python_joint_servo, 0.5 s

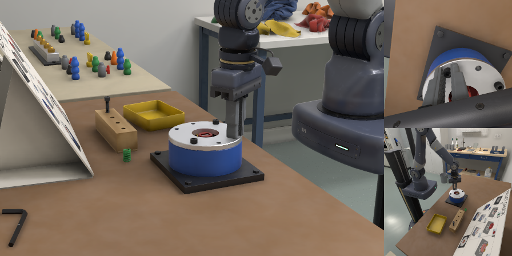R joints -8 27 108 0 45 -110, 413 49 948, 0 0 -100, 89 46 0, 12. Torso joints 538. Base. Camera 1043 947 1329, -48 -81 -33, -86 51 0
arm.servo_j([-0.135, 0.473, 1.885, 0.003, 0.779, -1.916])
arm.gripper.move(0.012)
torso.move(0.538)
base.move(0.000, 0.000, 0.000)

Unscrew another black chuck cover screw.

arm.servo_j([-0.133, 0.474, 1.888, 0.004, 0.772, -2.789])
arm.gripper.move(0.027)
